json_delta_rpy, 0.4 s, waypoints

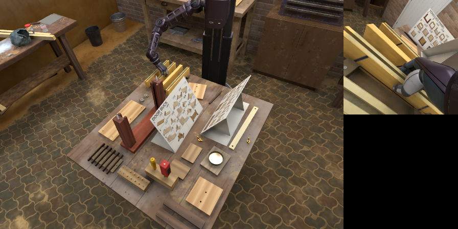R 460 -337 56, 0 0 -100, 27 96 0, 19, tips 12 24 104, 20 55 105, 5 55 105, -8 33 50, -16 30 48. Base. Camera 1757 262 1232, -59 -26 -77, -32 95 -8

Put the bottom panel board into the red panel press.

{"arm": {"position": {"x": -0.1, "y": 0.0, "z": 17.6}, "grip": 0.05, "thumb": {"thumb_x": 3.2, "thumb_y": 27.8, "thumb_z": -11.9}, "index": {"index_x": -2.4, "index_y": -16.5, "index_z": -5.9}, "middle": {"middle_x": -0.4, "middle_y": -15.5, "middle_z": -6.9}, "ring": {"ring_x": -0.1, "ring_y": 0.1, "ring_z": -0.7}, "little": {"little_x": 0.8, "little_y": -0.4, "little_z": 1.1}}, "base": {"forward": -0.1, "left": -0.2, "turn_left": 0.0}}
